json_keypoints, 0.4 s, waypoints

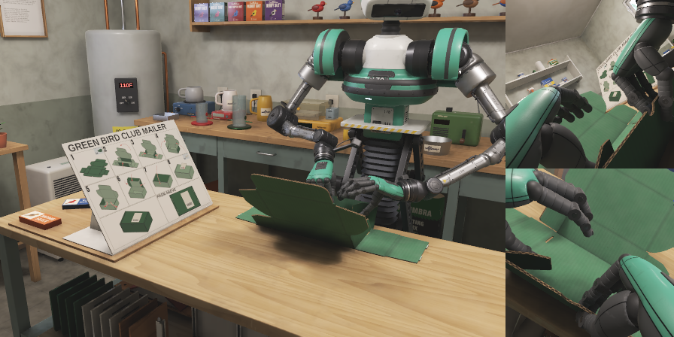R 424 -23 46, 11 26 -96, 99 10 13, 0, tips 16 31 123, 20 44 123, 5 45 124, -12 44 119, -28 49 109. L 466 59 78, 47 -61 -64, -39 50 -77, 77, tips 15 -2 125, 21 -93 125, 4 -93 125, -13 -94 122, -27 -95 107. Base. Camera 1620 444 522, -82 -51 -28, -53 85 0
{"right": {"points": [411.6, -54.1, 161.4, 414.4, -23.8, 44.9, 434.1, -21.8, 47.6], "thumb": [15.6, 30.9, 123.0], "index": [20.1, 44.1, 123.4], "middle": [4.6, 44.5, 124.2], "ring": [-11.8, 43.6, 118.7], "little": [-27.6, 48.9, 109.3]}, "left": {"points": [409.8, 132.1, 154.4, 447.5, 82.8, 40.8, 484.9, 34.2, 115.4], "thumb": [14.9, -1.7, 124.9], "index": [21.4, -93.2, 125.1], "middle": [3.8, -93.3, 124.8], "ring": [-12.7, -94.2, 121.5], "little": [-27.4, -94.7, 107.1]}, "base": [0.0, 0.0, 0.000]}

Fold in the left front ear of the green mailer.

{"right": {"points": [412.2, -54.0, 156.3, 414.1, -24.1, 39.7, 433.8, -22.1, 42.2], "thumb": [17.4, 52.5, 115.1], "index": [19.2, 33.3, 118.2], "middle": [4.9, 38.4, 120.8], "ring": [-11.4, 42.8, 118.7]}, "left": {"points": [415.9, 166.4, 158.6, 460.3, 123.1, 45.1, 505.0, 81.1, 119.8], "thumb": [16.1, -1.5, 124.9], "index": [21.2, -92.6, 125.4], "ring": [-12.8, -94.1, 121.5], "little": [-27.3, -94.7, 107.4]}, "base": [-0.1, 0.0, 0.000]}
